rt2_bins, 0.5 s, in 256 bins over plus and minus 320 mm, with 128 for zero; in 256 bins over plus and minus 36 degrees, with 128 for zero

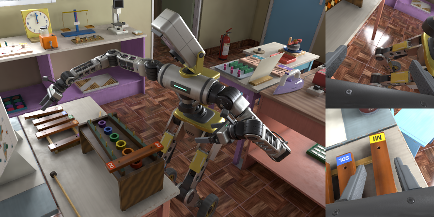R 494 -643 825, 69 -27 -67, -37 -93 0, 50. L 245 239 959, -1 -85 -52, -100 -1 3, 110. Base. Camera 1016 625 1599, -66 -53 -53, -64 77 4

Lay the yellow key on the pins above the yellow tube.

0 128 128 116 127 129 126 140 128 128 128 128 128 128 0 128 128 128
